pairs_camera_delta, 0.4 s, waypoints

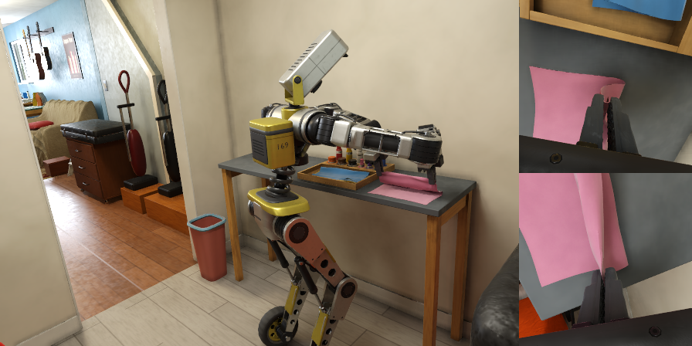R 668 30 1505, 31 83 47, 66 -54 53, 2. L 515 -4 1663, 31 83 47, 66 -54 52, 7. Base. Camera 598, -9 -95 -29

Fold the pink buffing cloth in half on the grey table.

R: position x=-17 y=+31 z=-11 rotation rx=+3.0 ry=+0.5 rz=-2.6 grip=-2 | L: position x=-18 y=+30 z=-11 rotation rx=+2.9 ry=+0.5 rz=-2.6 grip=-3 | base forward=+0 left=+0 turn_left=+0.0
